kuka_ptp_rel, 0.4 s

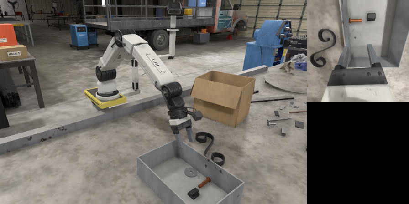R joints 1 44 76 4 35 -8, 741 1 1053, 42 3 -91, 9 -100 0, 46. Camera 1178 -471 1488, -73 55 -41, 60 80 0

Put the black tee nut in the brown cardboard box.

PTP_REL {A1 3.67, A2 6.12, A3 -6.49, A4 0.54, A5 0.23, A6 0.13}
